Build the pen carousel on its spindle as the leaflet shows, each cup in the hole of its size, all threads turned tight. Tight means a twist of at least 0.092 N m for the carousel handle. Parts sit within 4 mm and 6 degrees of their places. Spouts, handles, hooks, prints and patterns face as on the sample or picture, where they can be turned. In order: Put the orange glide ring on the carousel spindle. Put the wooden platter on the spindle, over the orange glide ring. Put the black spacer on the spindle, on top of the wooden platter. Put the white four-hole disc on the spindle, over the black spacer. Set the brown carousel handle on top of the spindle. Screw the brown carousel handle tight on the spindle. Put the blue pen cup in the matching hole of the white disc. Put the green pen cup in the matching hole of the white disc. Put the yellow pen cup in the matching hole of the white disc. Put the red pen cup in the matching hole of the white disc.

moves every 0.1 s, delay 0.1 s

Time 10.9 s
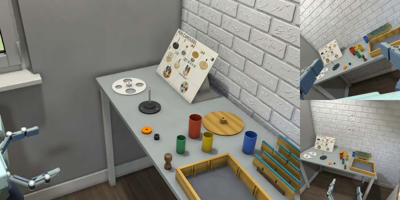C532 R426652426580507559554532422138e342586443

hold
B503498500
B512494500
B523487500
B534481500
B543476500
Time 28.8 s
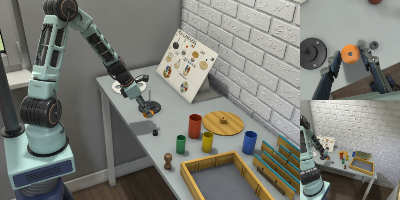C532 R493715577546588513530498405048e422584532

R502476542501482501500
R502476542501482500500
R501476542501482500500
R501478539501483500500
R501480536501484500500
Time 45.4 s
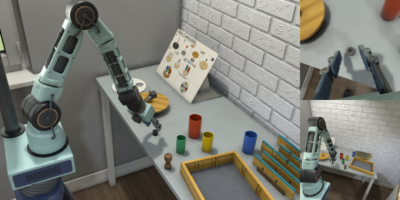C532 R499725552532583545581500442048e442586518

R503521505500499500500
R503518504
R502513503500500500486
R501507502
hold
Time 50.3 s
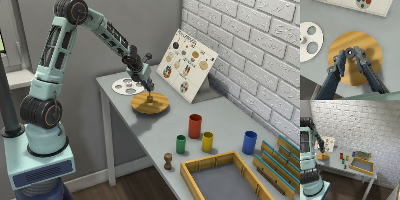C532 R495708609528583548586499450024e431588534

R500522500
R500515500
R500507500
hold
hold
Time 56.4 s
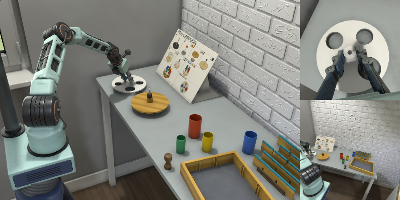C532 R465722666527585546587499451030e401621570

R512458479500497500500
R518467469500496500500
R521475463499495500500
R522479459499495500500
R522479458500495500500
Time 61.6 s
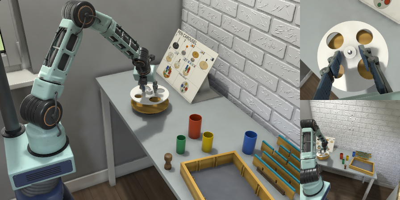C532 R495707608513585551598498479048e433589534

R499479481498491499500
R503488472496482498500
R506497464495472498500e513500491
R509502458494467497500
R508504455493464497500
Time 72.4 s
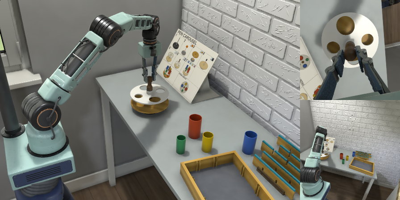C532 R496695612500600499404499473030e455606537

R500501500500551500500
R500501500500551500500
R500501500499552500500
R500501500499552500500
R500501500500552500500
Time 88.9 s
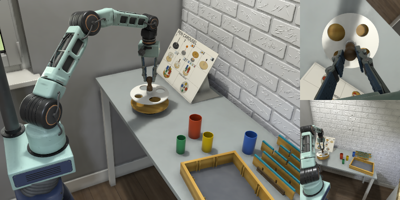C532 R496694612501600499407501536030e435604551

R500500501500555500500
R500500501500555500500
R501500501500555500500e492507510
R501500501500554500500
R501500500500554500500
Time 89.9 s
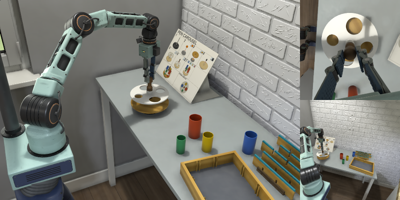C532 R496694612500600500575501566031e427611559

R500501501500554500500
R500501500500555500500
R501502500500555500500e494509508
R501502500500554500500
R501502500500550500500
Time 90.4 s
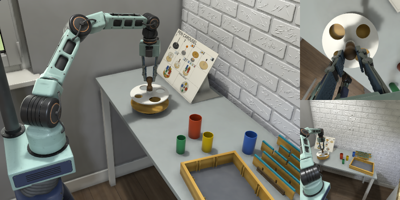C532 R496693613500600500596500471030e424614563

R501502499500542500500
R500502499500525500500
hold
R500502500
hold
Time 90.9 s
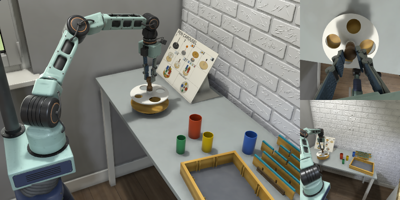C532 R496693612500600501577501436029e423615564

R500502500499500500514
hold
hold
hold
hold
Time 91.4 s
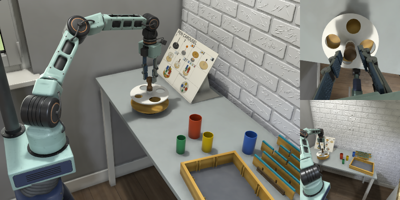C532 R496694612500600500577500436044e423616564

hold
R500499500500484500497
R500499500500467500500
R500499500500456500500e503495497
R500499500500451500500
R499500500500449500500
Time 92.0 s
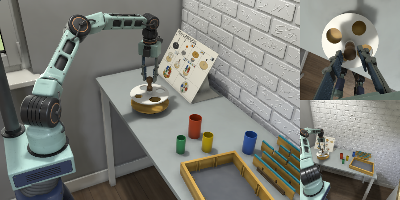C532 R496693612500600500598500481041e425614562

R499500500500448500500
R500500500500450500500
R500500500500449500500
R500500500500454500500e504496495
R499499500500461500500
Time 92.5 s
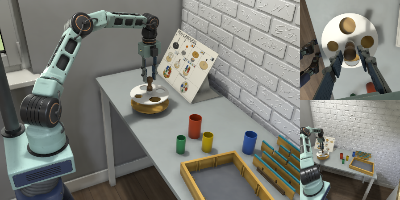C532 R496694612500600499572500570041e428610559

R499500500500477501500
hold
R501500500500499500500
R500500500500500500460
hold
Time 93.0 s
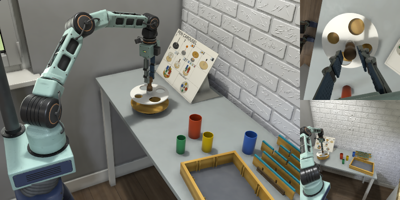C532 R496693612500600499549501587041e429609558

hold
hold
hold
hold
R500500500500503500500
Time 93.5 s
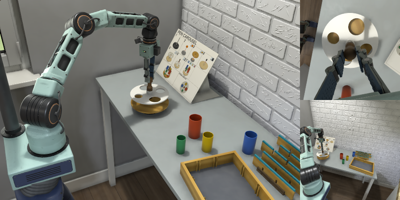C532 R496694612500600499549501587029e429610558

R500500500500515500500
R500500500500529500500
R500500500500540500500
R500501500500545500500
R500501500500547500500e492508508
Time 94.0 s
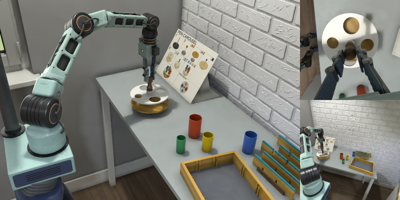C532 R496693612500600500582500557030e427611560

R500501501500547500500
R501501500499548500500
R501501500499547500500
R500501500500543500500
R500501501500535499500
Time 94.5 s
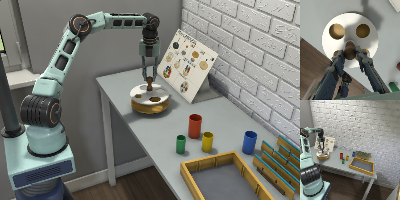C532 R496693612499600500597500474030e424615563

R500501500500521500500
R500501500500508500500
hold
hold
R500501500500501500514
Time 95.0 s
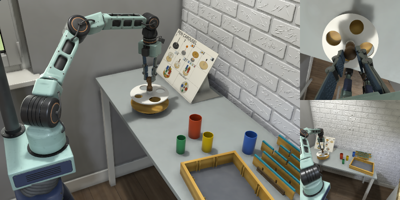C532 R496693612500600500587500451029e424615563

hold
R500501500
hold
hold
hold
R500492500
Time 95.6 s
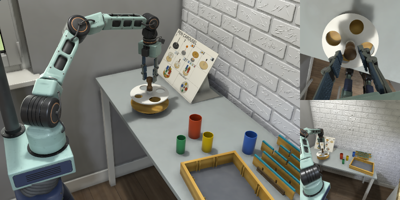C532 R496693612500600500587500450044e424615563

R501483499
R504478496501501500500
R509478492501502499500
R519488484502505497500
R528499476503507496503e502494496
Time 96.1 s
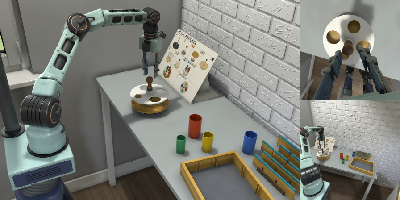C532 R499684610501600501586500448044e425611560

R535506469503509495500
R538507467503509495506
R539507466504509495500
R539507465504510494503
R538507466504510494500
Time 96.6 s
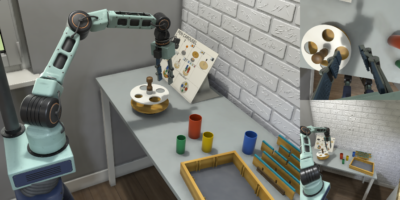C532 R518687592511599507575497434051e429608557

R538507466504510494503
R538507466503509494500e514502495
R540507464503509494503e516504495
R540507466504510494500
R539507465504510494503
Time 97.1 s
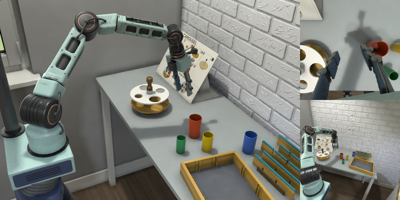C532 R539691573523597511562494422059e439609553

R538507466504509494500
R539507466504509493503
R539507466503510494500
R539507465503510494503
R539507466504510494500e523511490
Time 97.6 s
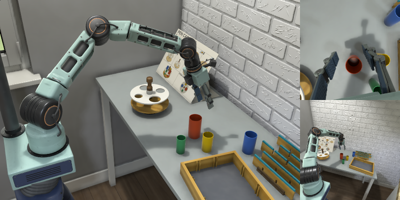C532 R560695554535593512546494411067e451612547

R539506465504510493503e524512489
R540507465504509493500e524513487
R538507466504509494500
R538507466504510494500
R537507467504510494500
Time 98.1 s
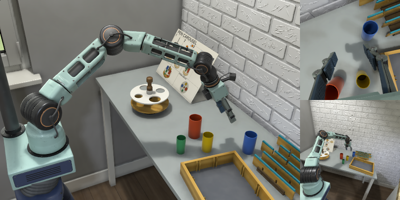C532 R581699535547588511529497404072e465620539

R532507472503508495500
R525509480502505496500
R515512491501503497500
R508514497
R503509500
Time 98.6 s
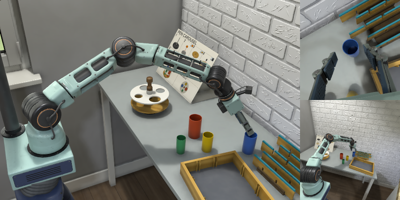C532 R595704524554584509518499402072e473627534

R501503501
hold
hold
R502506500
R504512500
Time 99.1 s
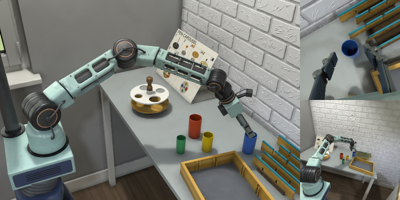C532 R595706524554584509518499402072e473628533

R506519501
R507521502
R505518501
R503513501501500500487
R502507501
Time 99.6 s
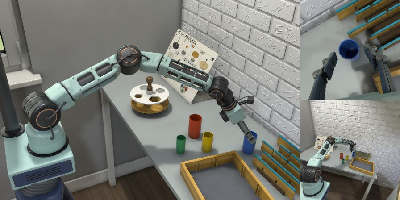C532 R598715525554584509518499402072e477634532

hold
hold
R500499499500500500486
hold
hold
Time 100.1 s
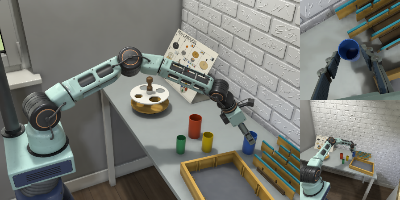C532 R599716525554584509518500402050e477635532

hold
hold
R500500500500500500493
hold
hold
R500492500e497499503
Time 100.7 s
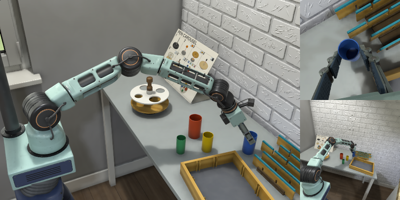C532 R599716525554584509518500402050e477635532

R500481500
R499467500
R498457501500499500500
R492452508500496500500
R484455515500492500500
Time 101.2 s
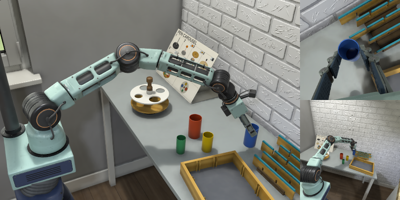C532 R598701525554584510519500402050e474626532

R473466524500488500500
R465479531500484501500e475470509
R462486535500482501500e474473508
R461489536500481501500e475474505
R461491535500481501500e477476502
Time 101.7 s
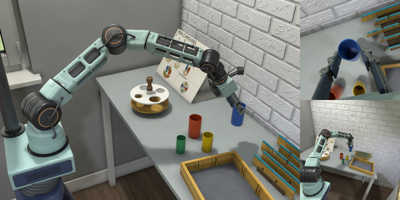C532 R581687541549583524544500410050e460610535

R460490536500480501500e477477500
R460490535500481501500e478480499
R461489535500481500500e479482499
R461489535500481500500
R460490536500481501500
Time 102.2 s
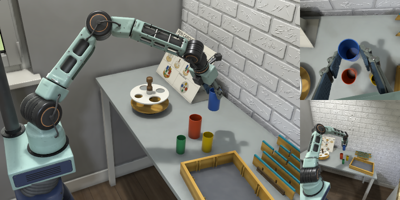C532 R560681560538584540573499432050e448598535

R461490535500481501500
R461490535500481501500
R461489534500481500500
R461489534500481500500e487493501
R461489535500481501500e488495503
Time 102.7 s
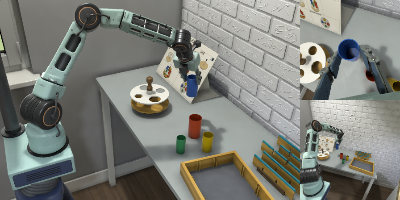C532 R539676579521584550592499462050e439592534

R461490535500481501500e490496502
R461489535500481500500e490497502
R460489535501481500500
R460490534500481501500
R461490535500481501500
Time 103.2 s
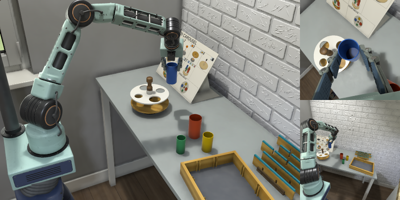C532 R517670598502584554600500496050e434591536

R461489535500481500500
R461491534501482500500
R463498532501483501500
R467508529501484501500
R475526522500488500500e500512516
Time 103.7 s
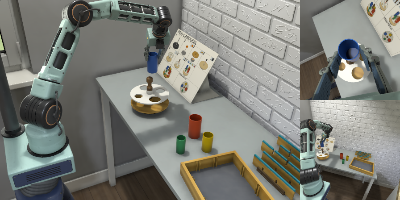C532 R497667617483584551595500530050e433593540

R485540513500493500500e501513516
R493548506e505513513
R499546501e506512510
R500537499500500500500
R500522500
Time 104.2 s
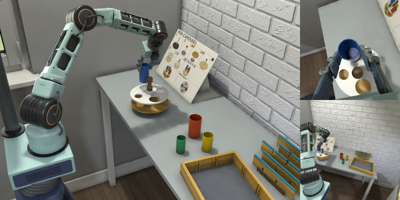C532 R491689622478584550592501539050e435600547

R500511500
hold
hold
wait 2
R501501500
R501503500
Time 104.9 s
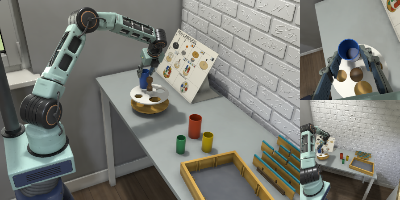C532 R491693622478584550592500539050e435601548

R500505500
R500508500
R500514500
R500520500
R500522500
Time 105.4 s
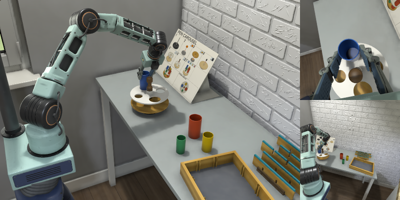C532 R491698622478584549592501539050e437603549

R500521500
R500517500
R500510500
R500505500
hold
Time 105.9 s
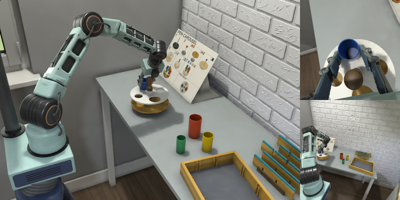C532 R491707622478584549592500539050e439606551

hold
hold
R500500500500500500512
hold
hold
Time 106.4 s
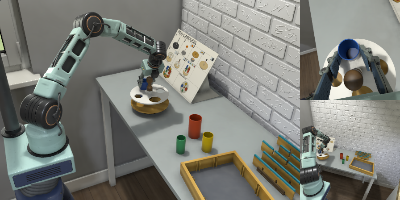C532 R491707622478584550592500539056e439606551

hold
hold
hold
R501492497
R503484494
R505478487500503500500e493487492
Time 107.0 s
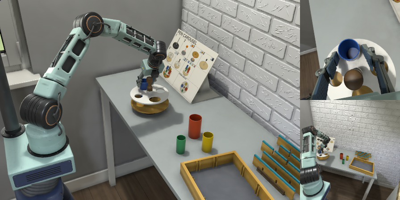C532 R491705621478584550592500539062e438604549

R508479480500507500500
R510487470499513500500
R512497462499518500500
R513502458499521500500
R515502456499523500500
